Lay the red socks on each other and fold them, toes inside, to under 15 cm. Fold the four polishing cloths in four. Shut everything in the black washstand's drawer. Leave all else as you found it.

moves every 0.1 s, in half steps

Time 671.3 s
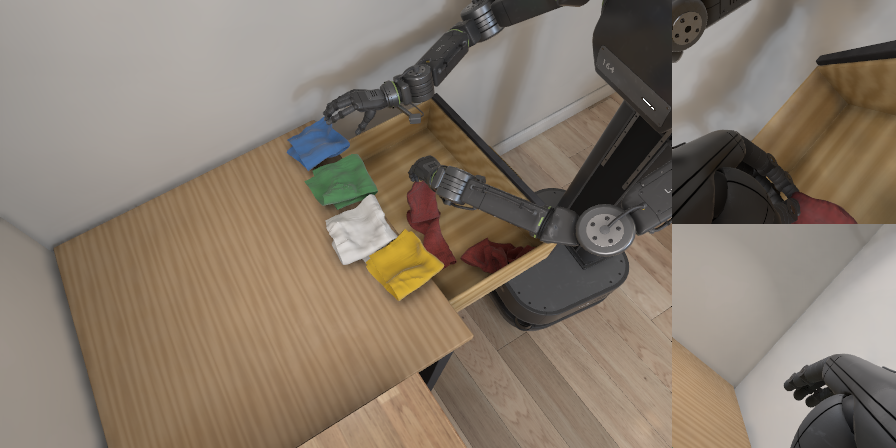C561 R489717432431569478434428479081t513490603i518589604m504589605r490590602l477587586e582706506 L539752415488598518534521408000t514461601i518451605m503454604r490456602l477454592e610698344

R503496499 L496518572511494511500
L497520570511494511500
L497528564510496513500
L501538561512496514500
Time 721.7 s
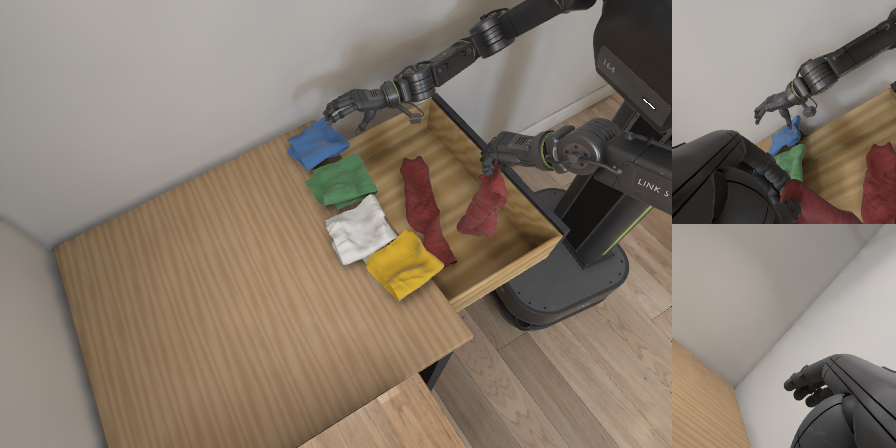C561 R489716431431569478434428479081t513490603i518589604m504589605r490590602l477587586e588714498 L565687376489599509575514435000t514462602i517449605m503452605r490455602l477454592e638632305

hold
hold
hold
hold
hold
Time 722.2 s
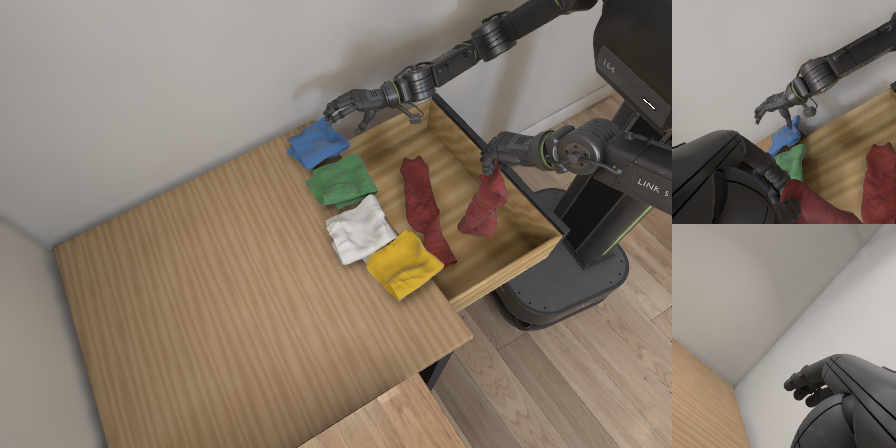C561 R489716432431569478434428479081t513490603i518589604m504589605r490590602l477587586e589715498 L565687376489599509575514435000t514462602i517449605m503452605r490455602l477454592e638632305

R524502478504494491500t500503501i500497501m500497500r500496500l500499501 L502490494
R545506454507488483500t500506501i500494501r500497500l500498501 L501482487500502500500
R564510435509484478500m500494500r500495500l500497502 L499476482
R571510428510482476500t500509502i500496501m500498501r500493500l500495502 L500474478500504500500
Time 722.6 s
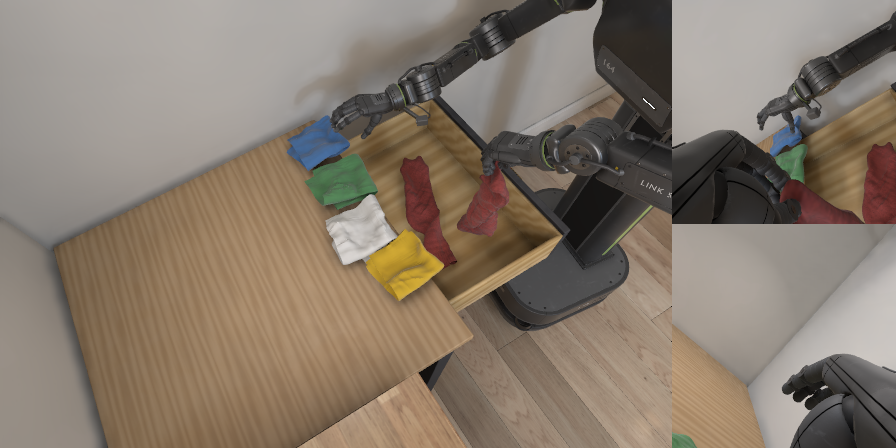C561 R494717426437574477430433474078t513495604i518584605m504586605r490587602l477585587e587714498 L564685375489599509574514435000t514462602i517449605m503452605r490455602l477454592e639632304

R572512426513482475500t500520502i499490502m500495501r500493500 L500472478
R574512427513480473500t500506500i500495500m500495500r500497500l500499501 L500472478500504500500
R574512427511480472500t500501499i500497499r500495500l500498501 L498474478
R573512428511480474500t500497499i500501499m500496500r500495500l499497501 L498474480500504500500
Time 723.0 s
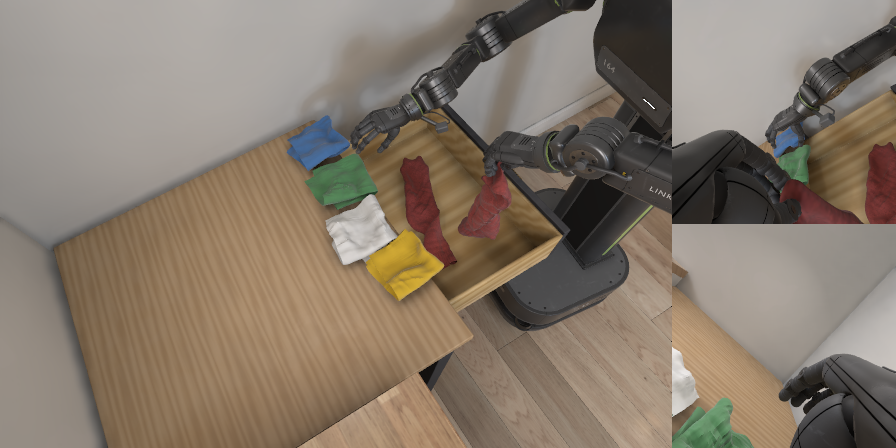C561 R504719416448583477425444465059t513507605i517577606m504581605r490581602l477579590e584713496 L564681371489599510573514434000t514462602i517449605m503452605r490455602l477454592e642633303

R565514442513476479500i500497500m500495500r500495500 L499476480
R558518459515470485500t500503500i500495500m500495500r500495500l500496501 L498476484500504500500
R550518473515466489500m500495500 L499478487
R546520482515464491500t500504500i500499500m500499500r500496500l500497500 L498480488500504500500
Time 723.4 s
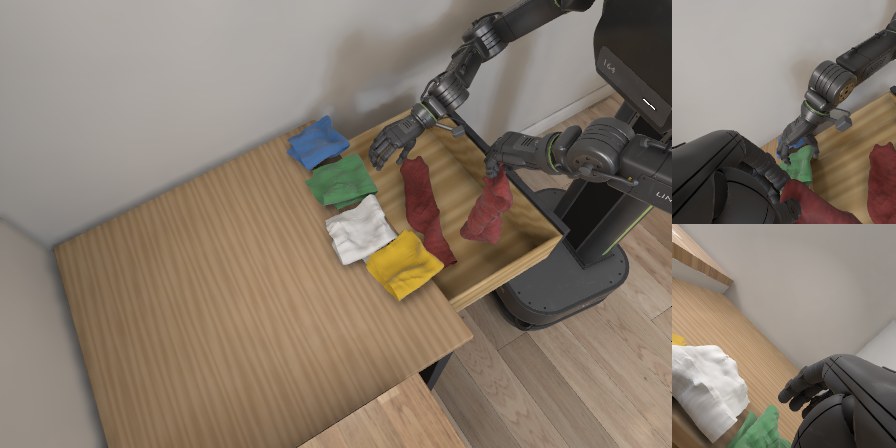C561 R516723406462590477426456448056t513505605i518573605m504575605r490574602l477575591e582712494 L564677368490599510572514432000t514462602i517449605m503452605r490455602l477454592e643633303

R546520484514464493500t501517499i500493500m500495500 L498480488
R546520484514464493500t500503500i500496500r500497500l500498500 L498480488500504500500
R546520482514464493500t500506500i500495500l500499500 L498480488500504500500
R546518484514464493500t500506499i500494499m500495499r500497500l500497500 L498480488
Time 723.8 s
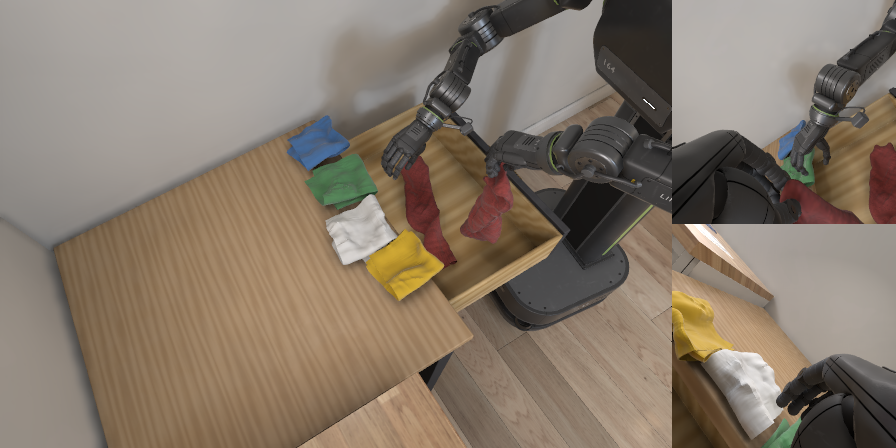C561 R523726403470593478437463432043t513513605i518569605m504570605r490570602l477572591e579708498 L563674366490599510571514431000t514462602i517449605m503452605r490455602l477454592e644633302

R546520484514464493500t500498500i500499500m500497500 L498480488500504500500
R544520483514464493500i500499500r500498500 L500482489
R538520487511464494500i500502500 L500486494
R529522493508464497500t500498500i500499500m500499500r500498500l500499500
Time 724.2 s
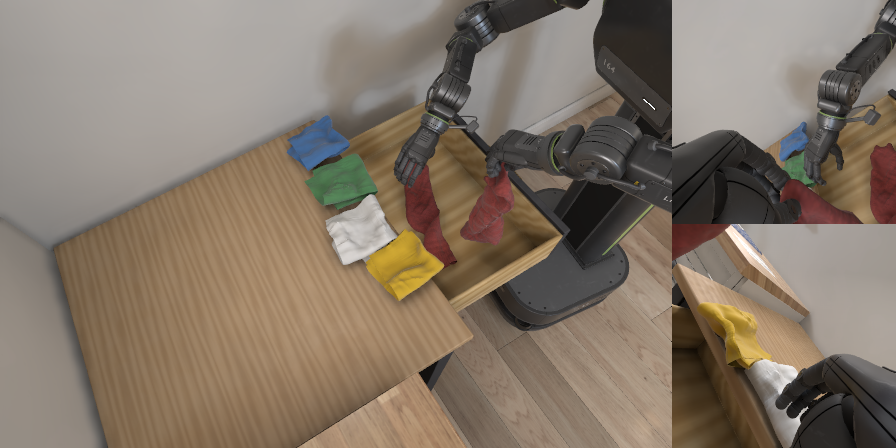C561 R530730401477595480450471418042t513512605i518566605m504567605r490568602l477569591e576705499 L562672364490599510569514429000t514462602i517449605m503453605r490455602l477454592e644634302

R525522497505462498500
R522524498503462499500t500501500m500498500r500498500l500498500 L502498501
R520524499503462499500t500505500i500498500 L502498501
R520524499501462498500t500502500i500499500m500498500r500498500l500498500
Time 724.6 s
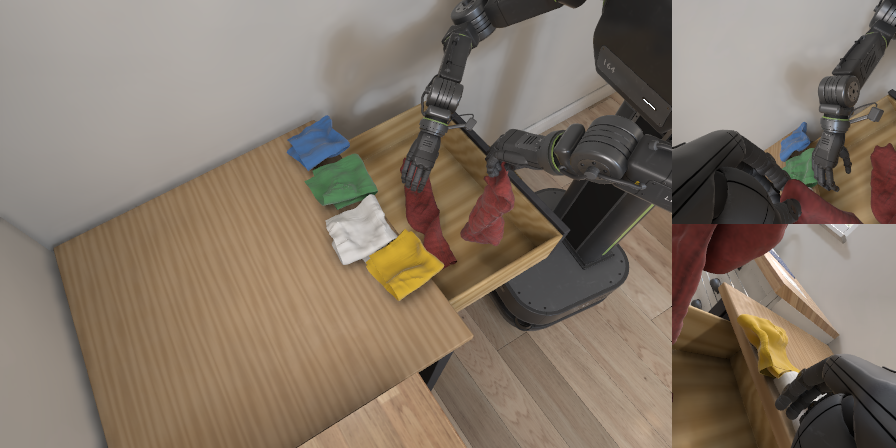C561 R534734400483596478468474409040t513513605i518565605m504566605r490566602l477568591e574701501 L562671364490599510569514429000t514462602i517449605m503453605r490455602l477454592e644634302

R520522498501462498500t500505500i500497500
R520522498503462499500t499500500i500499500m500498500
R520522498503462499500l500499500
R518520499503464499500t500499500
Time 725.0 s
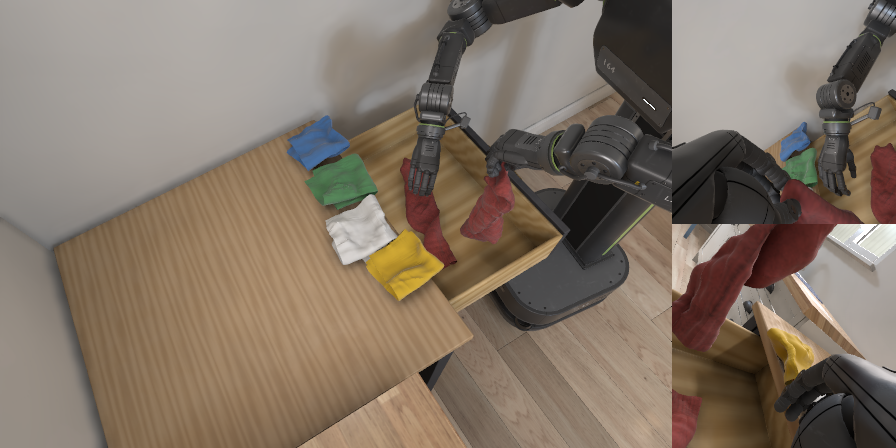C561 R537738399488597477488475404035t513516605i518563605m504564605r490565602l477566591e571698501 L562671364490599510569514429000t514462602i517449605m503453605r490455602l477454592e644634302

R513516499500474500500
hold
hold
hold
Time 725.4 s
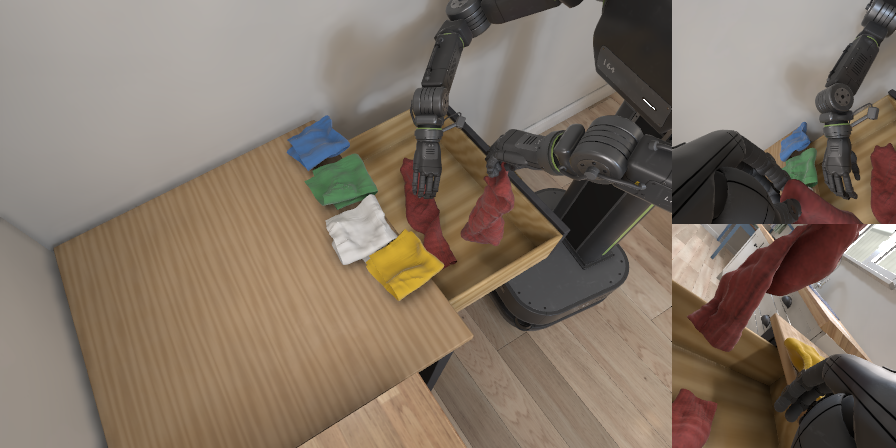C561 R538740399491597475499475403035t513515605i518563605m504563605r490565602l477566591e570697500 L562671364490599510569514429000t514462602i517449605m503453605r490455602l477454592e644634302

hold
hold
hold
R502498501
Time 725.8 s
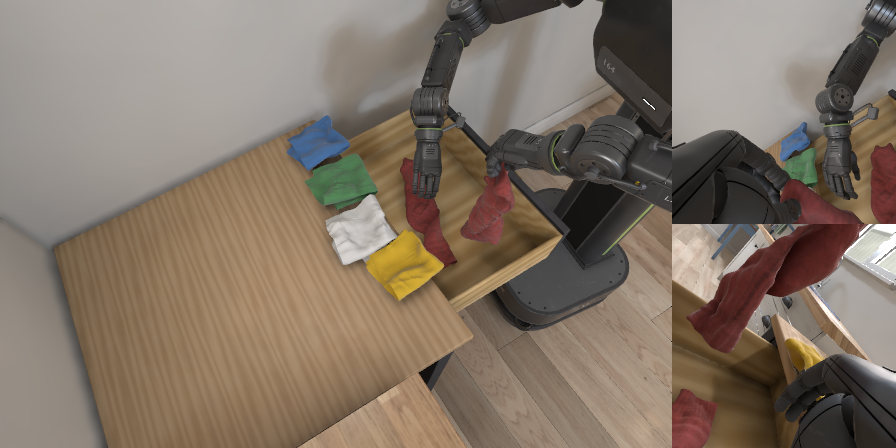C561 R538740399491597475499475403035t513515605i518563605m504563605r490565602l477566591e570697500 L562671364490599510569514429000t514462602i517449605m503453605r490455602l477454592e644634302

hold
R501500503
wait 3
R510528480510490498500
R518556458518480494500
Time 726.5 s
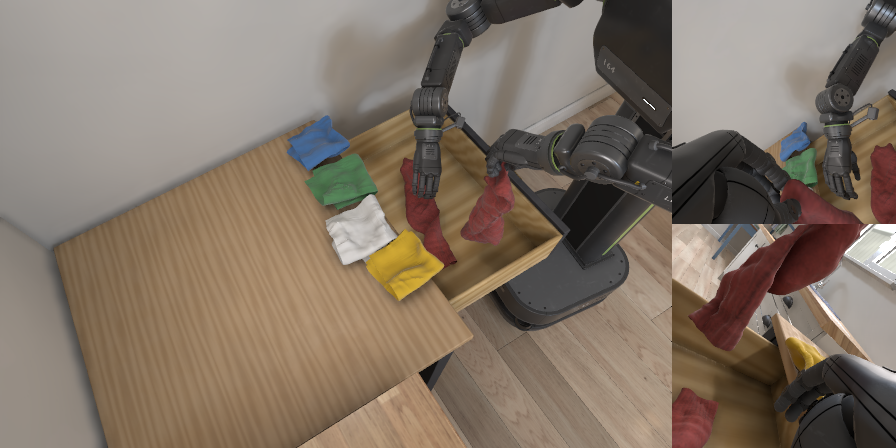C561 R539741399491597476500476403035t513515605i518563605m504563605r490565602l477566591e570697499 L562671364490599510569514429000t514462602i517449605m503453605r490455602l477454592e644634302

R523578438522472494500
R524586432525470493500
R524588441522472494500
R524586452519478495500
